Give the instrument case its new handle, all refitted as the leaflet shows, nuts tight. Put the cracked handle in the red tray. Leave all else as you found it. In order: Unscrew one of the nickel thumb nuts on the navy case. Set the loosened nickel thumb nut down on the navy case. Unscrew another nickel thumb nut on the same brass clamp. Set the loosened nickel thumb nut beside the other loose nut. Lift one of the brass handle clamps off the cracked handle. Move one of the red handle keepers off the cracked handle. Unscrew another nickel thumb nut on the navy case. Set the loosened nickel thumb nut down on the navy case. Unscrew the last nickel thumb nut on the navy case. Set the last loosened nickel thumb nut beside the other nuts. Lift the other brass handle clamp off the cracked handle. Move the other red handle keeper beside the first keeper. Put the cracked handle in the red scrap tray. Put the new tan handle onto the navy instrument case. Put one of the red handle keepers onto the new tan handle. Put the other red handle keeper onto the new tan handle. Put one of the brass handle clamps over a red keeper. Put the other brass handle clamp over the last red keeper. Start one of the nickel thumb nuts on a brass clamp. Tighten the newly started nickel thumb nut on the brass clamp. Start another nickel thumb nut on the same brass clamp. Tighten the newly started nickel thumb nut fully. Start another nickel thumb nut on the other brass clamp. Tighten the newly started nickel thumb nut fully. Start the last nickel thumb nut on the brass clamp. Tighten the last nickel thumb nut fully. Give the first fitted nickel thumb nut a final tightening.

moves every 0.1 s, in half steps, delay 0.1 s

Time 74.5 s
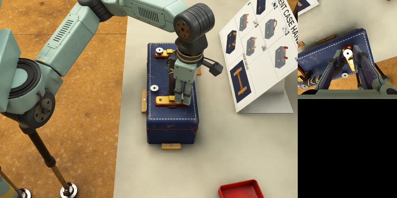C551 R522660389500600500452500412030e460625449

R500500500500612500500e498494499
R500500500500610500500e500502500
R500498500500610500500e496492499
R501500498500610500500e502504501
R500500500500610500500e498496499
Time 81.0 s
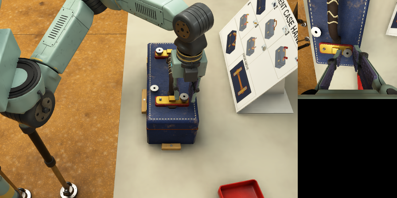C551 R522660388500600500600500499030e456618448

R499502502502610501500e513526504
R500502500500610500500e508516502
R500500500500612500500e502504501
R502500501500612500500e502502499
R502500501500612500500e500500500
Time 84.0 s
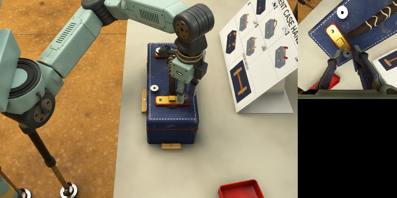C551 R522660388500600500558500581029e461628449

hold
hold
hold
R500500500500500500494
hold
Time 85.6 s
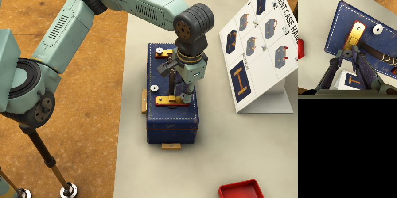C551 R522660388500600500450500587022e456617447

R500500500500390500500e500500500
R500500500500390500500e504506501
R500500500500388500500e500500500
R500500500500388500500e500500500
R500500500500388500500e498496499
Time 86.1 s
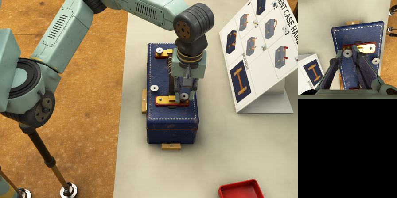C551 R522660388500600500400500503022e455616447

R500500500500390500500e502502501
R500500500500388500500e500500500
R500500500500390500500e502504501
R500500500500390500500e498496499
R500500500500388500500e498498499
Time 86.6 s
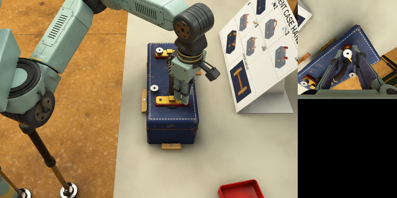C551 R522660389500600500445500416022e455616447

R500500500500386500500e500502500
R500500500500388500500e500500500
R500500500500390500500e501504502
R500500500500388500500e498496499
R500500500500388500500e500500500
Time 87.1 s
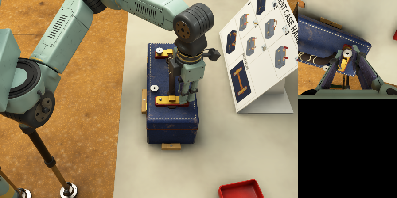C551 R522660389500600500544500410022e455616447

R500498500500388500500e498498499
R500498500500388500500e500502500
R498498499500386500500e502504501
R499498498500390500500e500498500
R501498498500392500500
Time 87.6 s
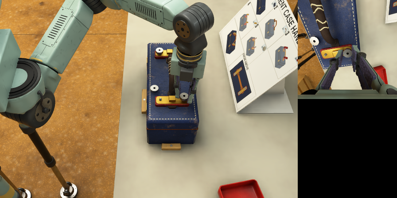C551 R522660388500600500600500491022e455616447

R500496500500400500500
R500494500500416500500
R500496500500450500500e492482493
hold
R500502500500498500500
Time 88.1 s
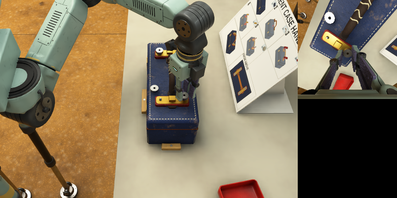C551 R522659388500600500582500557022e452609444

hold
R500500500
hold
R500494500
R499488502
R493468508500504500500
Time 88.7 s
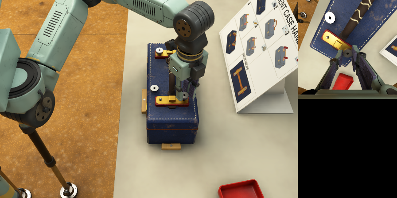C551 R522658388500600500582500557022e452609445

R482450518500510500500
R459450538500518500500
R441464557500528500500
R429486569500534500500
R429508569499534502500e431544548
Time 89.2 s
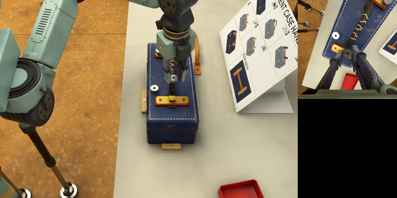C551 R512648398501600500590499543022e443608448

R443534556501526502500e446552542
R461554540501518502500
R477556522501512502500
R491544508
R498526501500502500500
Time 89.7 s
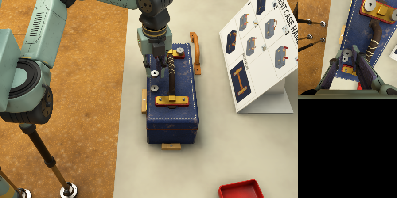C551 R500658409500600500597500526022e429619458

hold
hold
hold
R500510500
R501520502
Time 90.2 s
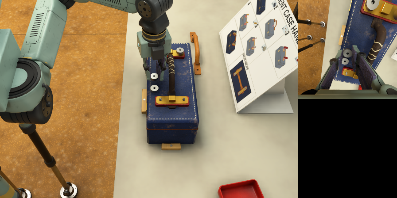C551 R500661409500600500597500525022e428621459

R501520502
R500512500
hold
hold
hold
R500500500500500500510
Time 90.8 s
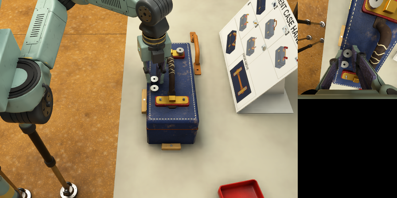C551 R500664409500600500597500525022e428622460

hold
hold
hold
hold
hold
R500496500
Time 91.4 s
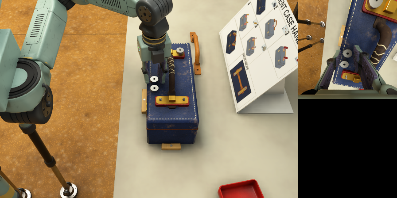C551 R500664409500600500597500525033e428622460

R500490500
R501468498500500500496
R504440495500502500500
R511428484500506500500
R519430470500510500500
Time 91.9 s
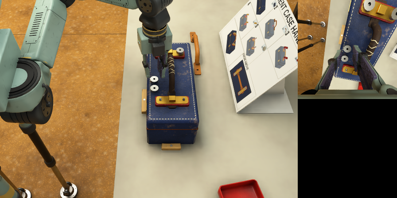C551 R501655408500600500597500524029e429619458

R532450449500518500500e559474472
R544476430500526500500e578484469
R547508426500526500500e580496470
R540536435500524500500
R528548456500516500500
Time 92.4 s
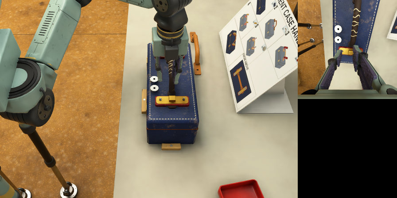C551 R511648393500600500600500506029e444613451

R515546479501508498500
R504534493
R501516498
hold
hold
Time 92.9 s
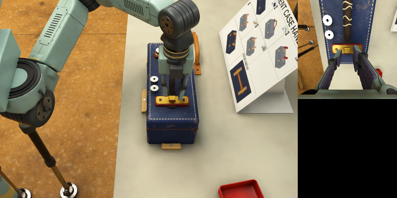C551 R514657389500600501600500500029e450616450

R500508500
R498518499
R498526499
R500524500500502500500
R500518500
R500510500
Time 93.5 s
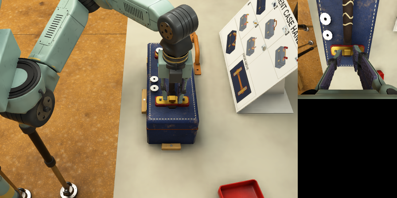C551 R513661388500600500600500499029e450618450

R500504500
R500502500
R500500500500500500484
R500500500
hold
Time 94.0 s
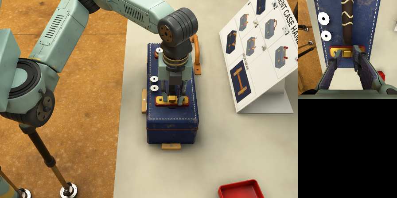C551 R513663388500600500600500499027e450618451

hold
hold
hold
hold
hold
R500486500
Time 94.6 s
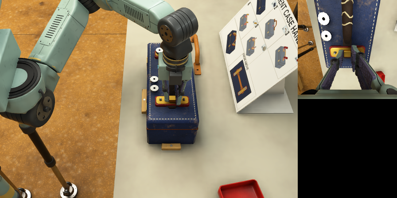C551 R513663388500600500600500499019e450618451

R499472498
R500472487
R501484475
R500500458
R499512448e530498482
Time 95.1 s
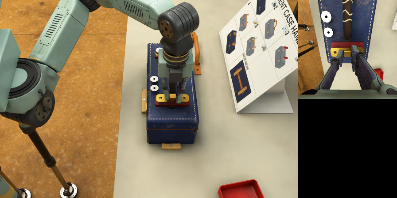C551 R513658386500600501600500499019e451615449

R498516458
R501516477
R501508490
R499502496
hold
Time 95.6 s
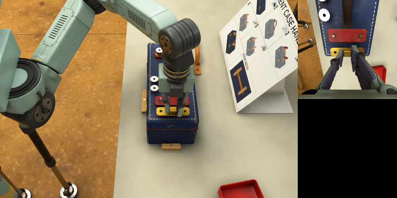C551 R513661377500600501600500499019e457615446

hold
R500512500
R500522500
R499520502
R499510502
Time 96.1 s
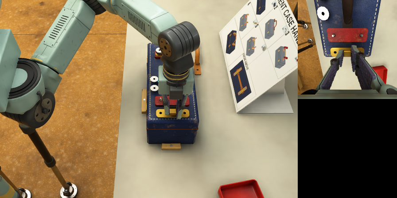C551 R513664377500600501600500499019e457616446

R500504500
hold
hold
R500500500
hold
hold
hold
R500500500500500500510
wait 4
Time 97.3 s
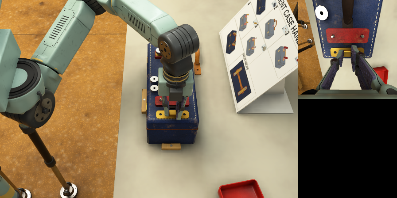C551 R513665377500600500600500499019e457617446

hold
hold
hold
R500496500
R500488500
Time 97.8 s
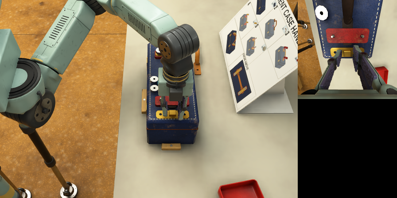C551 R513665377500600500600500499030e457617446

R502476501500504500513
R503464503500516500500
R508460509500536500500
R512472514500562500500
R516488522499584502500
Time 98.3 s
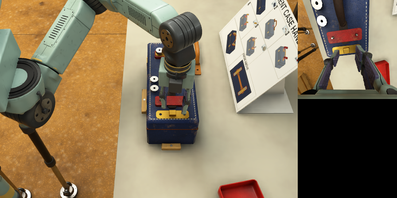C551 R514657378501600500598500480043e457615446

R520498525499594502500
R520502525500600500500e508524507
R520502525501602498500e497504503
R518502524501598498500e495500503
R518506524500592500500e499508504
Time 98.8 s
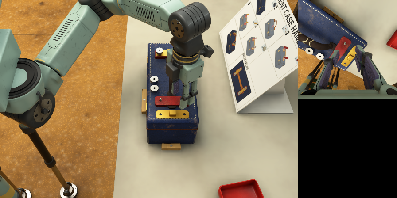C551 R519657385500600500546500411043e460622447

R515510519500574500500e495498503
R509516511500548500500e495498503
R505516506501524498500
R501512502
hold
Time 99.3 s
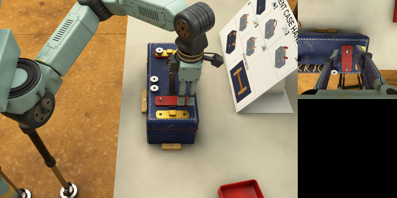C551 R522660388500600500500500400043e459623448

hold
R500506500
R500514500
R500520500
R500520500
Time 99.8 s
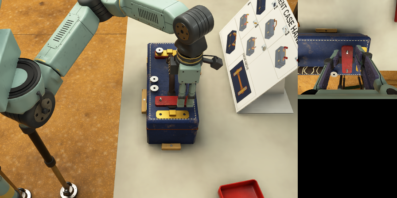C551 R522662388500600500500500400043e459624449

R500514500
R500510500
hold
hold
R500500500500500500486
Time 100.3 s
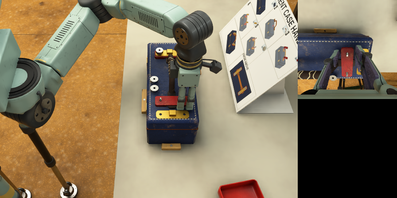C551 R522665388500600500500500400043e459626449

hold
hold
hold
hold
hold
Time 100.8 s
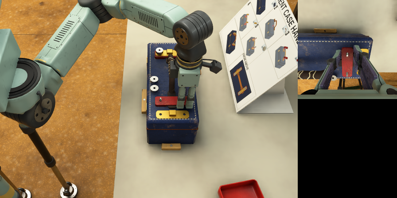C551 R522665388500600500500500400031e459626449

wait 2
R500494500
R500486500
R500472500
R499460502500502500500
R501448504500510500500
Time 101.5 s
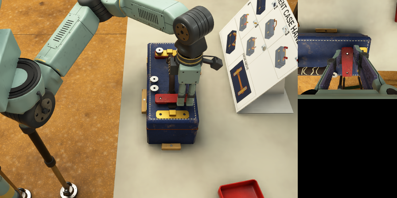C551 R522661388500600500500500400031e459625449

R502442509500522500500
R506448516500546500500e498480491
R508462523502566501500e495484494
R510478530502584501500e498498501
R509492534500594500500e492500506
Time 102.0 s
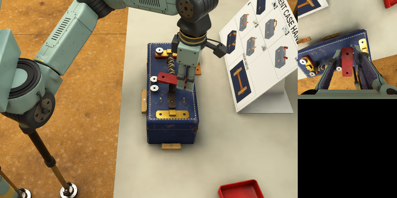C551 R523648393500600500461500408031e459620447

R510500534500598500500e486496506
R510504536500598500500e488500507
R511514533500594500500e487502509
R510528530500586500500e490512512
R505544525502568501500e495528515
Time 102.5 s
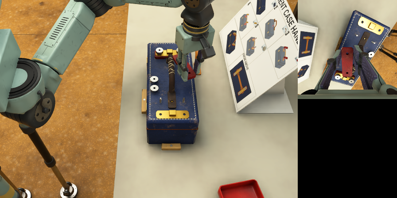C551 R526650402500600500404500471031e456620449

R504552516500544500500e492522514
R502548507500524500500e484502510
R499534502501510498500e488496505
R500518500e495500503
R500508500500500500500
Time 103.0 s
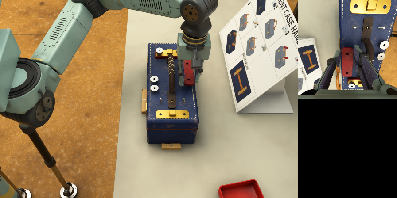C551 R526661405500600500400500500031e453623451

R500500500
hold
R500502500
R500512500
R500520500
R502518501
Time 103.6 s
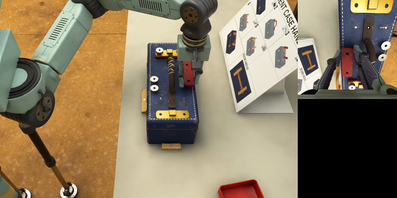C551 R527662405500600500400500500031e453624452

R502510501
R500504500
hold
hold
hold
R500500500500502500511
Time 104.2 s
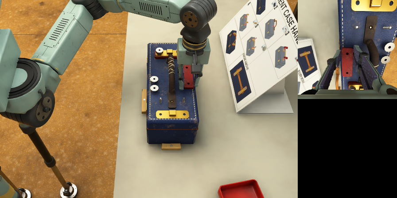C551 R527665405500600500400500500031e453625452

hold
R500500500500500500500
hold
R500496500
R500490500
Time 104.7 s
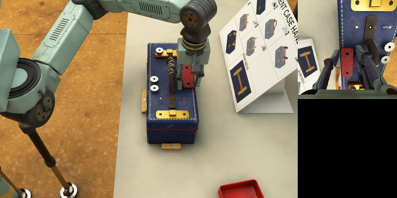C551 R527665405500600500400500501043e453625452

R500472500500500500491
R499448502500498500500
R493434508500494500500
R488430519500488500500
R479448534500478500500
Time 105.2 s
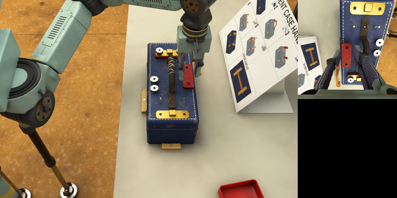C551 R526653406500600500400500498033e453621451

R469472549500468500500
R460496563500460500500
R455504572500454500500
R451506579500450500500
R450506583499448502500
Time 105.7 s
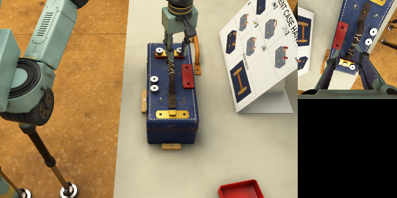C551 R516649421501600500407500464033e439617454

R452512577499452502500
R459522567502456501500
R472528546502470501500
R484532526500484500500
R495524509500494500500
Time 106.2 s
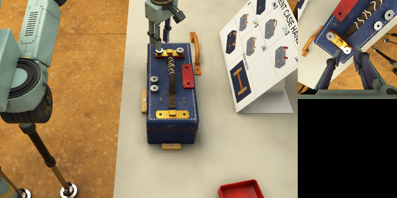C551 R506654438500600500426500433033e422619459

R498512501
hold
hold
hold
R502508501
R501516502
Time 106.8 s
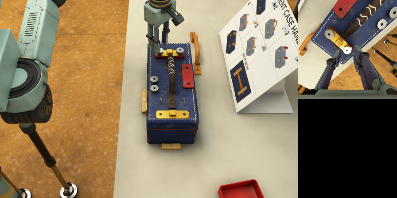C551 R505656439500600500427500432033e421620460

R501524502
R500526500
R501520498
R500512500
hold
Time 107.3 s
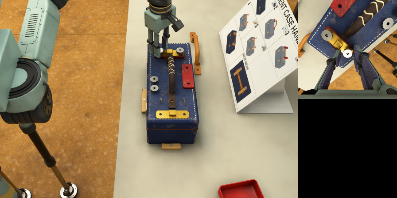C551 R505662439500600500427500432033e420623461

hold
R500500500500500500477
hold
hold
hold
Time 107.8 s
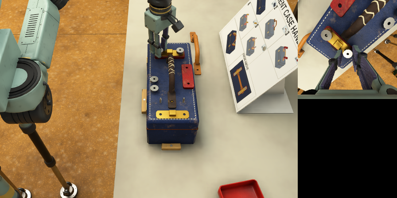C551 R505662439500600500427500432023e420623461

hold
hold
R500500500500494500500
R500500500500470500500
R500500500500442500500
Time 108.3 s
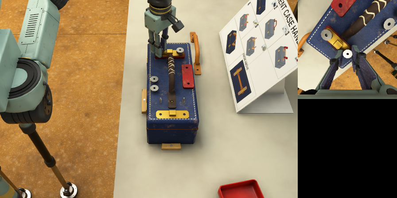C551 R505662439500600500430500429022e420623461

R500500500500416500500
R500500500500400500500e495486494
R500500500500406500500e499496498
R500500500500428500510e505514506
R502500501500486500508
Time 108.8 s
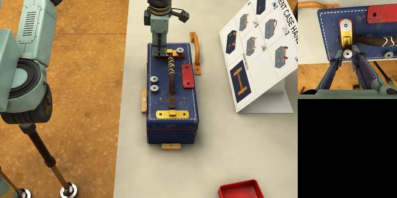C551 R505662439500600500499500400022e419619459

R502500501500542500500
R500500500500582500500
R500500500500600500500e507514504
R500502500500594500500
R500500500500568500487
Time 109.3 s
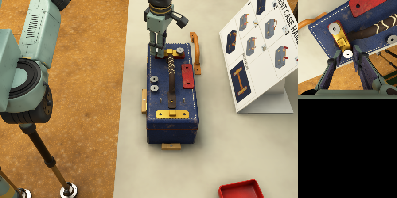C551 R505662439500600500448500415030e421624461

R500500500500514500500
R500500500500458500500e492478493
R500500500500416500500
R500500500500400500500
R500500500500408500500
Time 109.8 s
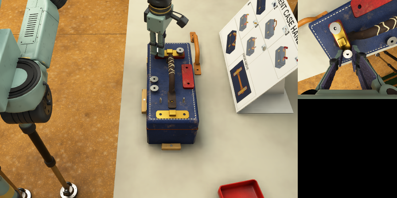C551 R505662439500600500467500406023e420622460

R500500500500428500510e500500500
R500500500500486500507
R500500500500544500500
R500500500500582500500
R502500501500598500500e510524507
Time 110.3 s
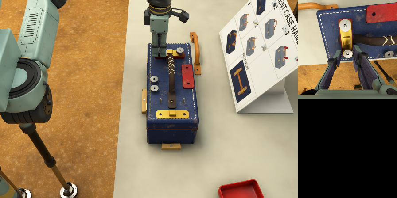C551 R505662439500600500483500402030e420622460

R502500501502592501500e504506501
R500500500500570500488
R498500499500516500500
R500500500500456500500
R500500500500416500500
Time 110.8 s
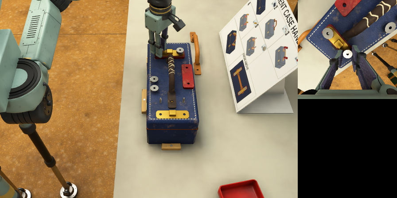C551 R505662439500600500438500422023e421626461

R500500500500400500500
R500500500500406500494
R500500500500430500510e499494498
R500500500500486500507e508522509
R500500500500544500500
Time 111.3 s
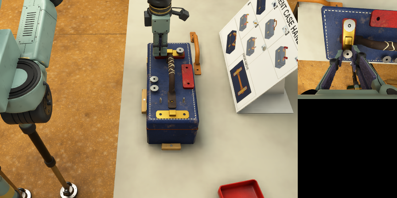C551 R505662439500600500506500400024e419619459

R500500500500582500500
R502500501500598500500e508518507
R502500501500594500500e504502501
R500500500500572500488
R500500500500514500500
